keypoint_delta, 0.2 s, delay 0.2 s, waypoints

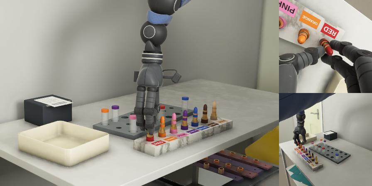R 34 402 1270, -4 98 -18, -32 -18 -93, 0, tips 0 -12 175, 15 17 179, -15 1 174. Camera 472, 1 24 97, 100 -2 0

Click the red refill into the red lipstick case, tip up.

R500490500507503519493496480t500489501i500504499m500517503
